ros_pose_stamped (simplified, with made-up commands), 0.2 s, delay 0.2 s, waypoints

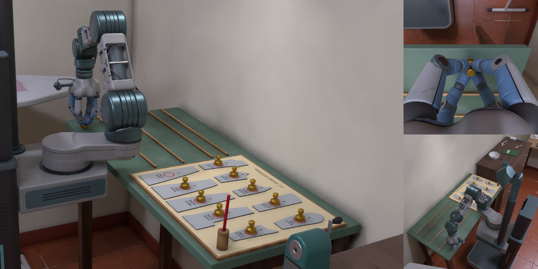R 253 364 30, 0 0 -100, 71 70 0, 10, tips 0 -15 157, 16 0 158, 0 14 158, -14 0 157. Base. Camera -473 -1566 770, 50 79 -35, 86 -51 7
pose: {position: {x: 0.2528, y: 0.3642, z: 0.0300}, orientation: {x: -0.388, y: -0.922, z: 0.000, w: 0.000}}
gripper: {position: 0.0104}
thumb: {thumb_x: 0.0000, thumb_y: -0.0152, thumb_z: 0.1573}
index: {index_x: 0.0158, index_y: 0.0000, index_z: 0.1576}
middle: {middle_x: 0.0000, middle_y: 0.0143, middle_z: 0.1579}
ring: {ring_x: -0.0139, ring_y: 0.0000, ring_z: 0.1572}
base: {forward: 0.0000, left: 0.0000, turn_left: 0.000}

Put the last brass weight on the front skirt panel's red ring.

pose: {position: {x: 0.2802, y: 0.3127, z: 0.0600}, orientation: {x: -0.388, y: -0.922, z: 0.001, w: 0.001}}
gripper: {position: 0.0000}
thumb: {thumb_x: 0.0000, thumb_y: -0.0058, thumb_z: 0.1525}
index: {index_x: 0.0018, index_y: 0.0000, index_z: 0.1501}
middle: {middle_x: 0.0000, middle_y: -0.0008, middle_z: 0.1496}
ring: {ring_x: -0.0003, ring_y: 0.0000, ring_z: 0.1498}
